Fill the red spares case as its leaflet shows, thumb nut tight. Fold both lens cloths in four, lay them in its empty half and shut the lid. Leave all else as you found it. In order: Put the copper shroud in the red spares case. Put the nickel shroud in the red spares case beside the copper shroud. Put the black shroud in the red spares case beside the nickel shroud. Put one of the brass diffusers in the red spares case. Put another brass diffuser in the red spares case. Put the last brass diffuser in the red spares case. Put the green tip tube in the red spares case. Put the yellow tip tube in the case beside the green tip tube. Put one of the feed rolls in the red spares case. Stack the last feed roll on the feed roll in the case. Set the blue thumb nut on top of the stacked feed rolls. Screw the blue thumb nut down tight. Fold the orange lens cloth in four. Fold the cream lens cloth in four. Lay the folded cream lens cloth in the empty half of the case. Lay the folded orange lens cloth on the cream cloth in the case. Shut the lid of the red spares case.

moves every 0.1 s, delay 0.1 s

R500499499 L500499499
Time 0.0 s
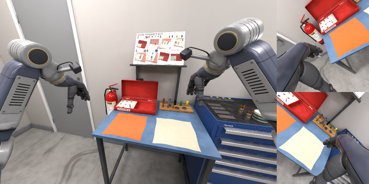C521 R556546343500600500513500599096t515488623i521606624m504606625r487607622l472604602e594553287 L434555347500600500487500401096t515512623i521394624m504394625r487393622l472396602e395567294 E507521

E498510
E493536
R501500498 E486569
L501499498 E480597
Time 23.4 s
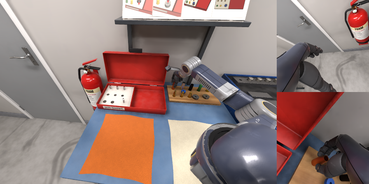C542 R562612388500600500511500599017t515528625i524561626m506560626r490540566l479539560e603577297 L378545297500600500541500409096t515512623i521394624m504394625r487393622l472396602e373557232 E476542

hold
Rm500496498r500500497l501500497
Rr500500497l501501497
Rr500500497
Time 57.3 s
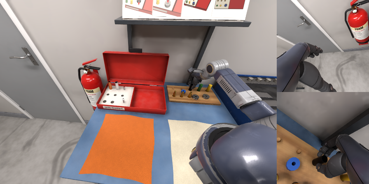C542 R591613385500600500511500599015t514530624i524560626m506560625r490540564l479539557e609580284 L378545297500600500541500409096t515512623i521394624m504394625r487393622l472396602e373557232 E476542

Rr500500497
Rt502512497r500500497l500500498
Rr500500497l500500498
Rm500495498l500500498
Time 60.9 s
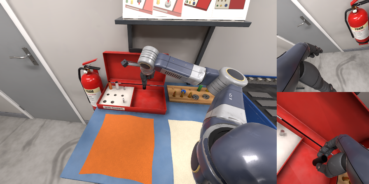C542 R504595367500600499510501599014t514531625i524560626m506560625r490543556l478542551e577559322 L379545297500600500541500409096t515512623i521394624m504394625r487393622l472396602e373557232 E476542

R455500504e457495515
R463502511
R470503517
R474504519t501515495m500495498
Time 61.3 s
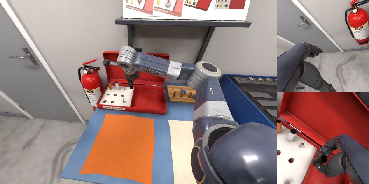C542 R484596371501600500511500599014t514531625i524560626m506560625r490543556l478542551e556558330 L379545297500600500541500409096t515512623i521394624m504394625r487393622l472396602e373557232 E476542

R477505519
R486508517
R493510514
R496511513e491503501
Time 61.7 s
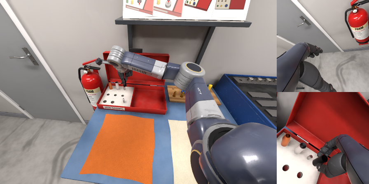C542 R475598378501600500510500599014t513532624i524560626m506561625r490543556l478542551e548559331 L379545297500600500541500409096t515512623i521394624m504394625r487393622l472396602e373557232 E476542

R497509512
R499504506
Rt503514496i499491497m499494498
hold
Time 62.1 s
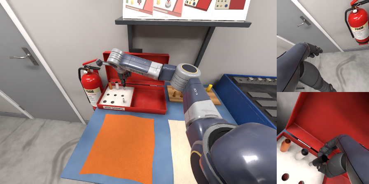C542 R473602383501600500510500599014t513532624i524560626m506561625r490543556l478542551e546560331 L379545297500600500541500409096t515512623i521394624m504394625r487393622l472396602e373557231 E476542

hold
hold
hold
hold
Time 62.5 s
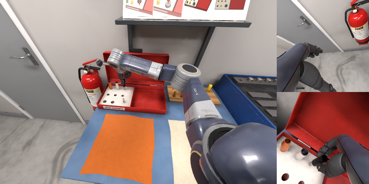C542 R473602383500600500510500599013t513532624i525559626m506561625r490543556l478542551e546560331 L379545297500600500541500409096t515512623i521394624m504394625r487393622l472396602e373557232 E476542

hold
R502500500
R502502500500501500500t504514496
R502504500
R501505499
R501505499500500501500
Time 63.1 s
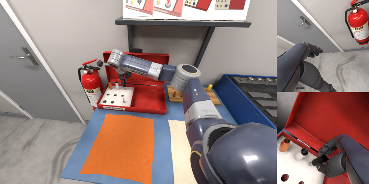C542 R474604383500600500511500599013t514532624i525559626m506560625r490543556l478542551e546561331 L379545297500600500541500409096t515512623i521394624m504394625r487393622l472396602e373557232 E476542

R501505499
R501505500
R501505499
R501504499
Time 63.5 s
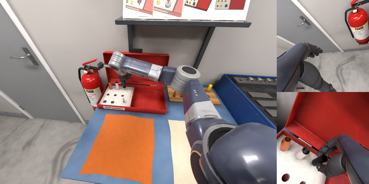C542 R474606383500600500511500599013t514532624i525559626m506560625r490543556l478542551e546563331 L379545297500600500541500409096t515512623i521394624m504394625r487393622l472396602e373557232 E476542

R501504499
R501505499
R501505499
R501505499
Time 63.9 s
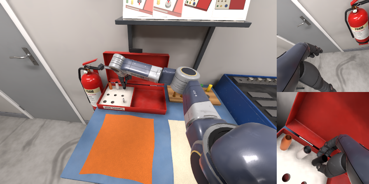C542 R474609383500600500511500599013t514532624i525559626m506560625r490543556l478542551e546564331 L379545297500600500541500409096t515512623i521394624m504394625r487393622l472396602e373557232 E476542

R500505499
R500504499
R501504499
R501504499
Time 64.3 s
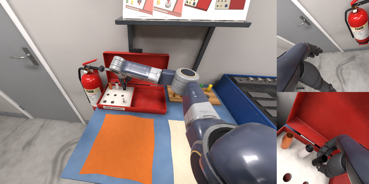C542 R474611383500600500511500599013t514532624i525560626m506560625r490543556l478542551e546566331 L379545297500600500541500409096t515512623i521394624m504394625r487393622l472396602e373557232 E476542

hold
R501502500
hold
hold
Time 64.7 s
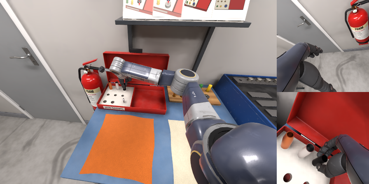C542 R474612384500600500511500599013t514531624i525559626m505560625r490543556l478542551e546566332 L379545297500600500541500409096t515512623i521394624m504394625r487393622l472396602e373557232 E476542

R501499500500500500500
hold
hold
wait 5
Rt504512497i498492497m500497499
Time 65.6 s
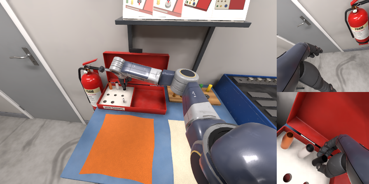C542 R474612384500600500511500599013t514531624i525559626m505560625r490543556l478542551e546566331 L379545297500600500541500409096t515512623i521394624m504394625r487393622l472396602e373557232 E476542

Rt502505499i499497499m500499500
Rt500499500i500501500m500501500
Rt500498500i500502500m500502500
Rt500497500i500503500m500503500
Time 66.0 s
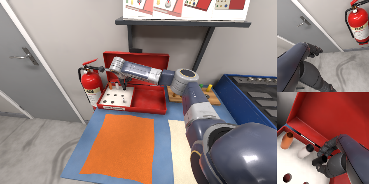C542 R474611384500600500511500599017t514529625i525561626m505561625r490543556l478542551e546566331 L379545297500600500541500409096t515512623i521394624m504394625r487393622l472396602e373557232 E476542

Rt500497500i500504500m500504500
Rt501491500i500512500m500510500r500499502l500499501
Rt501493500i499510500r500498506l501498505
Rt501496500i499507499m501506500r500499505l500499504
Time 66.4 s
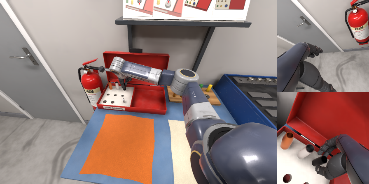C542 R474612384500600500511500599030t514523625i525569626m505568625r490542557l478541552e546566331 L379545297500600500541500409096t515512623i521394624m504394625r487393622l472396602e373557232 E476542

Rl500499503
Rr500500502l500500502
Rr500500502
Rr500500502l500500502
Rr500500502
Rr500500502l500500502
hold
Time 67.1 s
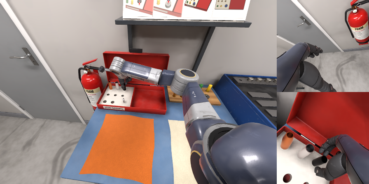C542 R474612384500600500511500599036t515521625i524573625m506572625r490541564l478540558e546566331 L379545297500600500541500409096t515512623i521394624m504394625r487393622l472396602e373557232 E476542

Rr500499501l501500501
R501499499r500499501
R501495499l501499501
R501489499499500500500
R501484499
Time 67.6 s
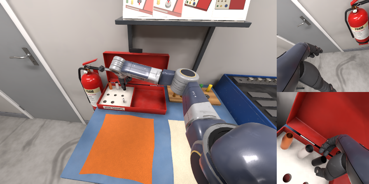C542 R474610383500600500511500599036t515521625i524573625m506572625r490540566l479539560e546565331 L379545297500600500541500409096t515512623i521394624m504394625r487393622l472396602e373557232 E476542

R501482499
R501483499
R501482498t500502500i500498500m500498500
R509484489t500505499i500499500l500500499
